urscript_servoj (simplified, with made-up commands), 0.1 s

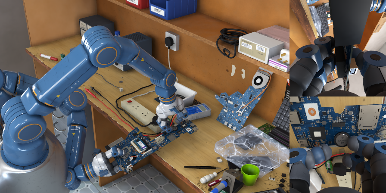R joints 5 39 -6 94 -27 34 -158, 562 -267 915, 23 -1 -97, -95 22 -22, 18, tips 0 -20 108, 15 23 111, -15 18 109. L joints -9 118 27 96 141 115 -67, 350 -228 830, 86 -40 32, -34 2 94, 7, tips 0 19 115, 16 -12 120, -15 -9 119. Torso joints 169. Camera -288 -1274 1800, 50 70 -50, 81 -59 -2
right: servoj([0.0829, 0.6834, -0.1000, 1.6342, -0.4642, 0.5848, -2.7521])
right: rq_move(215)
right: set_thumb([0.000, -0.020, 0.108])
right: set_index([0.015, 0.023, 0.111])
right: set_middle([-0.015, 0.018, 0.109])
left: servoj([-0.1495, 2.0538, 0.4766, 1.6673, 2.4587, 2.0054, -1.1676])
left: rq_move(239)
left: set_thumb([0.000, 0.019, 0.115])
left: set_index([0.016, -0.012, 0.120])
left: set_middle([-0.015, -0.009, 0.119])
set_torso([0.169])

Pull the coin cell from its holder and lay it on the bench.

right: servoj([0.0999, 0.7026, -0.0794, 1.5883, -0.4439, 0.6403, -2.7767])
right: rq_move(223)
right: set_index([0.015, 0.015, 0.106])
right: set_middle([-0.015, 0.019, 0.110])
left: servoj([-0.1533, 2.0580, 0.4725, 1.6636, 2.4512, 2.0128, -1.1690])
left: rq_move(255)
left: set_thumb([0.000, -0.002, 0.099])
left: set_index([0.017, 0.012, 0.103])
left: set_middle([-0.016, 0.011, 0.104])
